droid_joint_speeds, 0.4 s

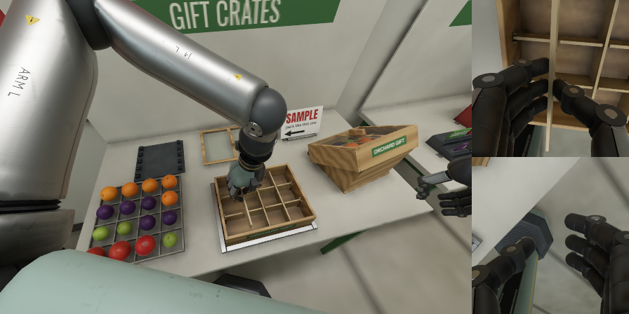R joints 152 66 -146 115 -84 21 -126, 426 -426 203, -1 0 -100, -26 -97 0, 30, tips 0 -24 144, 23 23 146, 0 23 146, -23 23 146. L joints 119 11 -113 121 -69 17 -50, 395 49 129, 1 12 -99, 41 -91 -11, 0, tips 0 9 144, 23 -8 146, 0 -7 146, -23 -6 147. Torso joints 736. Base. Camera 130 12 608, 63 13 -77, 20 -98 0

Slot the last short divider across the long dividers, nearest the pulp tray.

[0.00, 0.01, 0.00, 0.00, 0.00, 0.00, -0.01, 0.76, 0.000, 0.000, 0.000, 0.000, 0.000, 0.000, 0.000, 0.000, 0.000, 0.000, 0.000, 0.000, -0.07, -0.02, -0.03, 0.01, 0.03, -0.08, 0.00, 1.00, 0.000, 0.000, 0.000, 0.000, 0.000, 0.000, 0.000, 0.000, 0.000, 0.000, 0.000, 0.000, 0.000, 0.000, 0.000, 0.000]
